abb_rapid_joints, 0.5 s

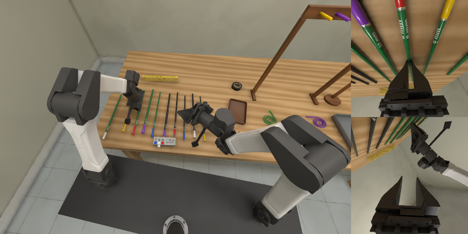R joints 39 18 142 -68 74 36, 382 50 953, 58 82 -5, -64 49 59, 36. L joints -1 24 114 20 92 5, 447 306 816, 37 4 -93, -11 99 0, 8. Camera 22 13 1492, 52 10 -85, 18 -98 0
T_ROB_R: MoveAbsJ [38.8,18.3,142.1,-67.7,74.1,35.6], vmax, fine, tool0;
T_ROB_R: g_MoveTo 35.6;
T_ROB_L: MoveAbsJ [-0.5,24.2,113.9,20.1,92.1,5.2], vmax, fine, tool0;
T_ROB_L: g_MoveTo 8.3;

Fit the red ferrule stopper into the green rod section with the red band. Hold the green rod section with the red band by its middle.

T_ROB_L: MoveAbsJ [-0.5,24.4,113.9,19.7,92.0,5.2], vmax, fine, tool0;
T_ROB_L: g_MoveTo 24.3;
